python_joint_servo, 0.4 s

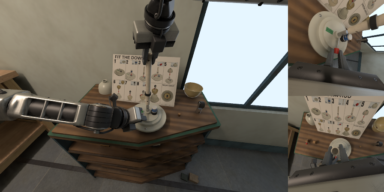R joints 124 18 -96 92 -82 78 -123, 488 7 343, 47 15 -87, 31 -95 0, 21. L joints 85 44 -103 132 -145 53 -65, 409 28 113, 54 -49 -68, -5 -83 56, 14. Torso joints 358. Base. Head 3 38. Camera 127 4 464, 79 4 -62, 5 -100 0
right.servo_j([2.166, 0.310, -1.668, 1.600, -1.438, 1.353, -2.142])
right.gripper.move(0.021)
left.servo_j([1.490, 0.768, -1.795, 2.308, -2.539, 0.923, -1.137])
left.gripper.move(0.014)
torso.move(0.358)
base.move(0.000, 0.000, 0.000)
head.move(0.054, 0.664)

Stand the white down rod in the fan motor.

right.servo_j([2.167, 0.313, -1.667, 1.603, -1.437, 1.354, -2.141])
right.gripper.move(0.000)
left.servo_j([1.469, 0.722, -1.775, 2.286, -2.554, 0.931, -1.106])
left.gripper.move(0.000)
head.move(0.052, 0.664)
